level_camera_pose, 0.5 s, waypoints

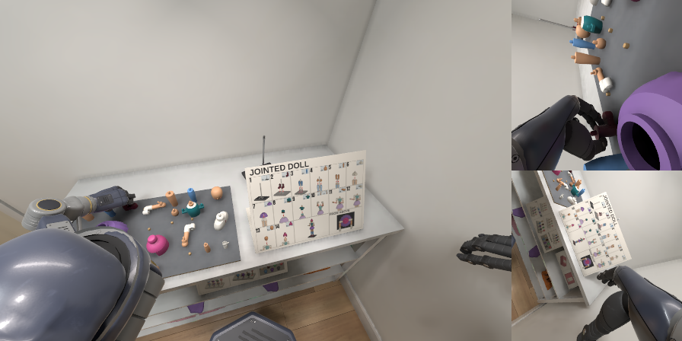R 456 355 91, 27 94 22, -62 0 78, 96, tips 15 -12 123, 21 106 124, 4 106 125, -13 107 122, -28 104 102. L -532 563 420, -34 77 55, -85 0 -53, 19, tips 15 -26 124, 24 -60 125, 6 -60 125, -10 -40 66, -22 -39 60. Base. Camera 608, 0 68 74, 100 0 0
R614589273527594522438500578096t500500500i500500500m500500500r500500500l500500500 L367641355466577555415500447019t500500500i500500500m500500500r500500500l500500500 B500500500

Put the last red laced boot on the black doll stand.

L367636355466577554415500447001t501486497i499506498m499506497r500500495l501499495
